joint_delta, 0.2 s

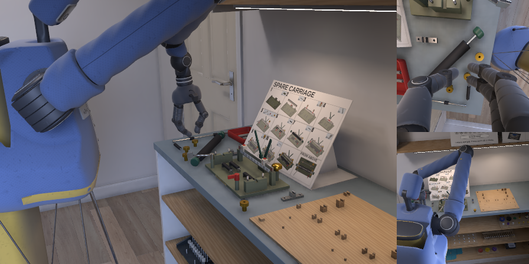R joints 123 9 -105 127 -64 15 14, 520 111 110, 10 3 -99, -97 -23 -10, 16, tips 0 -20 177, 15 18 178, -15 19 178. Torso joints 589. Base. Camera 323 -1454 597, 13 94 -30, 99 -15 -5

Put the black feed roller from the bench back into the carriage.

R493450522465502529521501t500500500i500500500m500499500 T499 B500500500
